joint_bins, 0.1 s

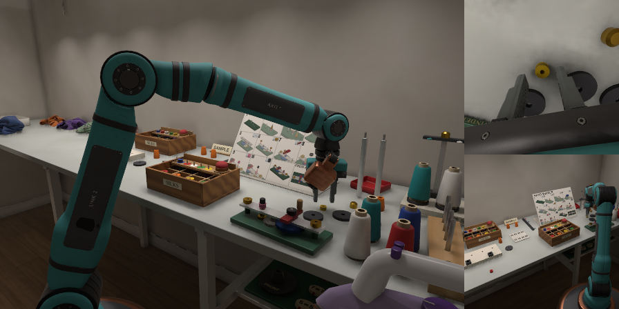R joints 17 15 94 0 71 112, 761 -210 839, 0 0 -100, 78 -63 0, 38. Base. Camera 62 -814 1220, 51 82 -26, 85 -53 -1

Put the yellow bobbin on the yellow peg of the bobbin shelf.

128 128 129 128 126 128 88 128 128 128
